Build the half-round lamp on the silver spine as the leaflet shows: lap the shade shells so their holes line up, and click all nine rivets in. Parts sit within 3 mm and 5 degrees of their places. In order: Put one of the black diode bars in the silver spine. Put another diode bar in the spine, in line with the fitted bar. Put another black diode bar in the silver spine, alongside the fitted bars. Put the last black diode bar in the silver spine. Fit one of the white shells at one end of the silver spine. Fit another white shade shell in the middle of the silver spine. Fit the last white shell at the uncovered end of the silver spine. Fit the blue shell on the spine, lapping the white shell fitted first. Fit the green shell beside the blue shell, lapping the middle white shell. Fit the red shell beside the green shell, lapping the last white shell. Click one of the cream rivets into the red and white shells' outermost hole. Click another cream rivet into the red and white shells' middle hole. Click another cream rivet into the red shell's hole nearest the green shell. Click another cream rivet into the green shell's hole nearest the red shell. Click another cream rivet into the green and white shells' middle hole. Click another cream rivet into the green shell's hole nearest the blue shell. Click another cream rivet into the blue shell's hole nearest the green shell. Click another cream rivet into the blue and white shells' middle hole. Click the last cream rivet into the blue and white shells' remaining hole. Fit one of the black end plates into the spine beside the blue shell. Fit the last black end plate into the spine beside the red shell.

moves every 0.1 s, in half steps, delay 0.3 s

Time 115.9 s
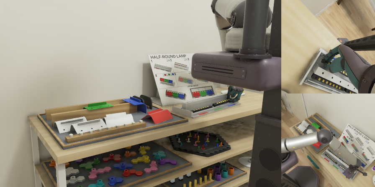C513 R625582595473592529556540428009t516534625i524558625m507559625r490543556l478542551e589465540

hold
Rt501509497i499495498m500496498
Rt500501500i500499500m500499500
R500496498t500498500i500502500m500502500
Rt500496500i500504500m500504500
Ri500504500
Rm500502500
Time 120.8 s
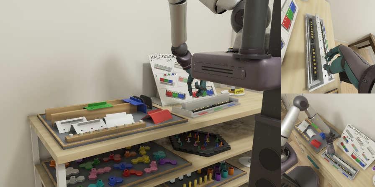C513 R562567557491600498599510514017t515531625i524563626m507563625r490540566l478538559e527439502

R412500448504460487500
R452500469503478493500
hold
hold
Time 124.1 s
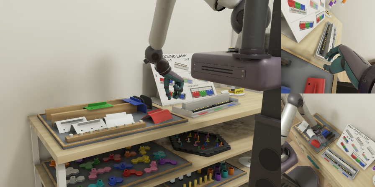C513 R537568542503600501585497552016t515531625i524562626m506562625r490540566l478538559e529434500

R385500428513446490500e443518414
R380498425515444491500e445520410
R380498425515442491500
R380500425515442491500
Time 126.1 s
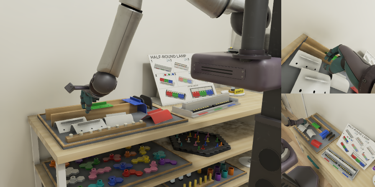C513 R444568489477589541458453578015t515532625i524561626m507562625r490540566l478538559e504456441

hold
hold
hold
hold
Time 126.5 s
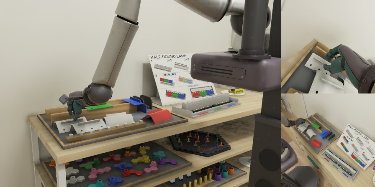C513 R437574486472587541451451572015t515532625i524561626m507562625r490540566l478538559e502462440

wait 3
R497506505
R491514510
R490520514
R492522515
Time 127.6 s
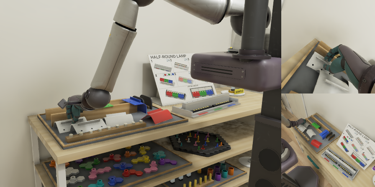C513 R435578489472587540451451572015t515532625i524561626m507562625r490540566l478538559e501467441

hold
hold
Rt500506500i500494500m500495500
hold
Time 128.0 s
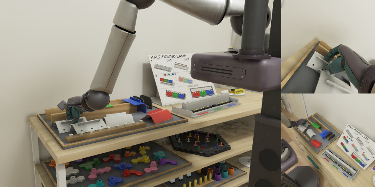C513 R434579489472587540451451572015t515532625i524561626m507562625r490540566l478538559e500467441

Rt500506500i499493500m500495500
Rt500505499i499493499m500495500
Rt500502500m500495500
Rt500500499i500497499m500495500
Rt500506498i499497499m499499499
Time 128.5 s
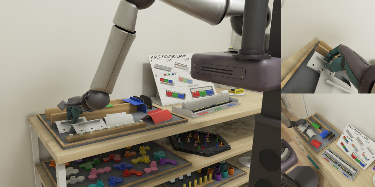C513 R434579489472587540451451572005t515537625i524556626m507557625r490540566l478538559e500467441

Rt501512496i499495498m499498498r500500497l501501498
Rt501516495i498493497m499496497l501501497
Rt501514495r500500497
Rr500500497l501501498
R502498500r500500497l501501498
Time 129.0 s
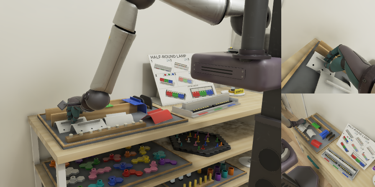C513 R434579489472587540451451572000t515538624i524553626m506554625r490540565l479539558e500467441

Rl500500498
Rr500500497l500500498
hold
Rr500501497l500501498
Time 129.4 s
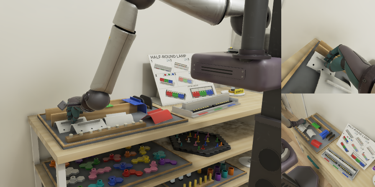C513 R434579489472587540451451572000t515539624i524553626m506554625r490540561l479540555e500467441

Re505508467
Re511520431
Rr500501499l500501499e519530404
Re525540394
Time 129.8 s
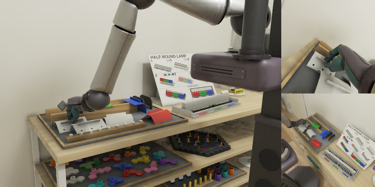C513 R434579489472587540451451572000t515539624i524553626m506554625r490541558l478541552e501468440

Re529550396
R502498500r500501499l500500499e534556401
Re537566407
Re539568417
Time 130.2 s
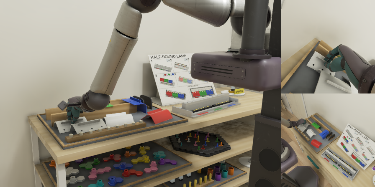C513 R434579489472587540451451572000t515539624i524554626m506554625r490542557l478542552e503471429

hold
R502498500502500500500
hold
hold
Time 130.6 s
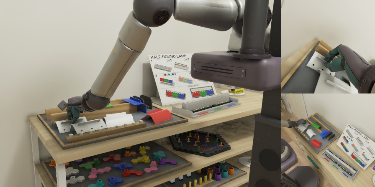C513 R435579489472587540451451572000t515539624i524554626m506554625r490542556l478542551e510483411

R502498500
hold
hold
hold
hold
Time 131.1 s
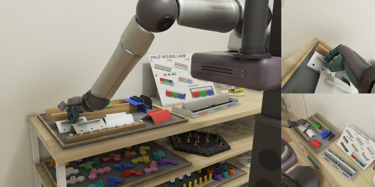C513 R435579489472587541451450571000t515539624i524553626m506554625r490542556l478542551e510484410

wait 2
R502472500
R502444500
R502408500e546504434
R509388505e568528408
R531392517
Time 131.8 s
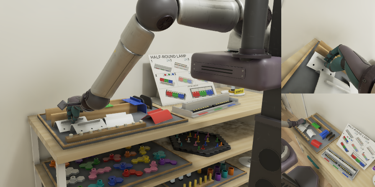C513 R434576489472587541451450571000t515539624i524553626m506554625r490542556l478542551e511481409

R558408533
R591444558
R609472571e541568465
R618488578
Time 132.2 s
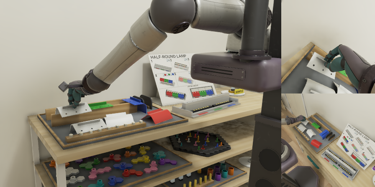C513 R437562491473587541450451572000t515539624i524553626m506554625r490542556l478542551e518484398

R625492583t501511496i498492497m500494497r499501500
R630494588
R625492583
R625496581
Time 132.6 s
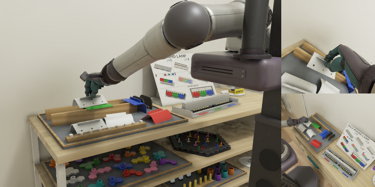C513 R457557503473587540451451572000t515539624i524553626m506554625r490543556l478542551e526495392

R625498581e485554531
R625498581e467534546
R625498583e445512562
R625498581e430494580
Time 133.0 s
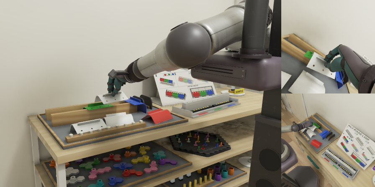C513 R476557516472587541451450571000t515539624i523553625m506554625r489543556l478542551e526506394

R625498581e421488598
R625498581498500498500e422498618
R625498583495498495500e420498643
R623498583490496489500e426500666
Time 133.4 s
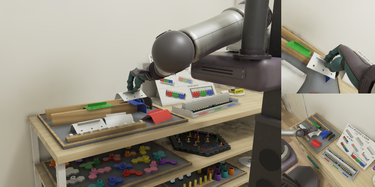C513 R496557529472587541451450572000t515539624i523553625m506554625r489543556l478542551e516507406

R623498583486494486500e430486692
R623498583481494483500e444472710
R623496583479492481500e463472715
R623496583477492482500e490492708
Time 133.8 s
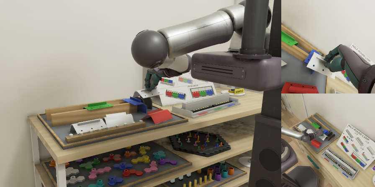C513 R513557541475589538448455572000t515539624i523553625m506554625r489543556l478542551e507507423

R625496583476492480500e516514696
R627496582476492480500e534526683
R625496581478492479500e551528672
R625496581478492479500e563528662
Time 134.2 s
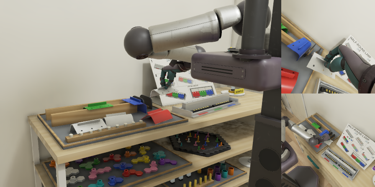C513 R533557554483595526441469574000t515539624i523553625m506554625r489543556l478542551e500504457

R623498581478492479500e572524650
R621502579478492479500t502512496e577520637
R611510573481494481500e580518618
R584526555486496486500
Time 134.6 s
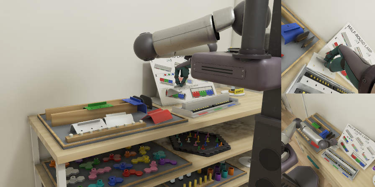C513 R555557569495599512434488574000t515539624i523553625m506554625r489543556l478542551e510509492

R554540534492496491500
R525534516497498494500
hold
R504508501
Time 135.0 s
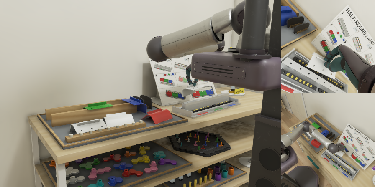C513 R569559578503600503431500573000t515539624i523553625m506554625r489543556l478542551e519511506

hold
hold
hold
B500499500
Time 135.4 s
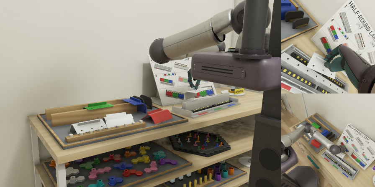C513 R572563579504600502431502572000t515539624i523553625m506554625r489543556l478542551e522513508

B500491500
B500478500
B500463501
B500452501
B500445500
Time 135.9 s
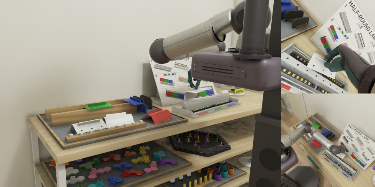C513 R573563580505600502431502572000t515539624i523553625m506554625r489543556l478542551e525513510

B500443500
B500446501
B500454501
B500466500
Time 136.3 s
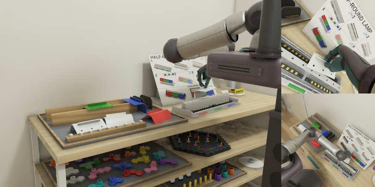C513 R589563590505600502431502572000t515539624i523553625m506554625r489543556l478542551e539513519

B500481500
R495496495500500500500
R495496495
hold
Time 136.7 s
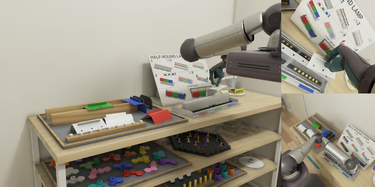C513 R607563602504600502431502572000t515539624i523553625m506554625r489543556l478542551e556513530

hold
hold
hold
hold
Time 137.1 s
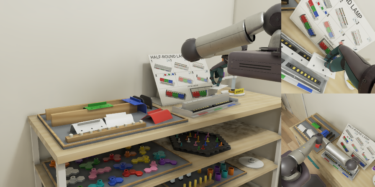C513 R607563602504600502431502572000t515539624i523553625m506554625r489543556l478542551e557513531

hold
Re497484505
Re490444514
Re488404524
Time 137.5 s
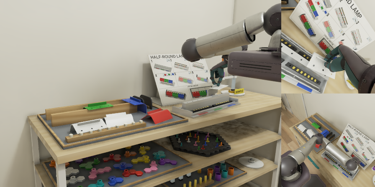C513 R607563602504600502431502572000t515539624i523553625m506554625r489543556l478542551e557513531

Re491378530
Rt503512496m499493496e502364534
hold
hold
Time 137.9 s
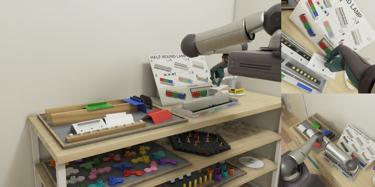C513 R607563602504600502431501572000t515539624i523553625m506554625r489543556l478542551e556501534

hold
hold
hold
hold
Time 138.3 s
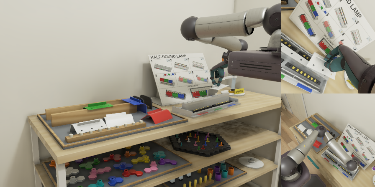C513 R607563602504600502431502572000t515539624i523553626m506554624r489543556l478542551e556490537

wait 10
Re537368530
Re607248559
Re696184567
Rt501512496m500494497e774210552
